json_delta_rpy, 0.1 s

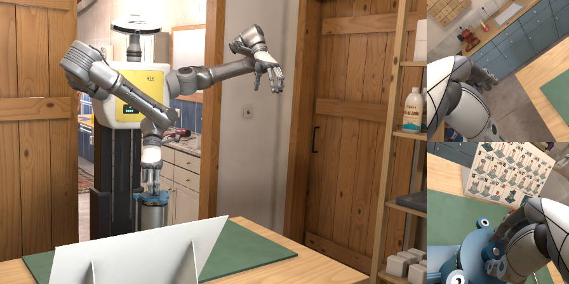R 553 -145 212, 0 0 -100, 84 -54 0, 21, tips 16 32 134, 26 71 135, 6 68 135, -12 46 60. L 522 341 553, 0 0 -100, -100 0 0, 104, tips 9 10 133, 25 -112 135, 7 -113 135, -11 -113 131. Base. Camera 1878 -829 626, -81 56 -16, 56 83 4

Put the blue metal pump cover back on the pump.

{"right": {"position": {"x": 0.0, "y": -0.1, "z": -1.7}, "grip": 0.06}}
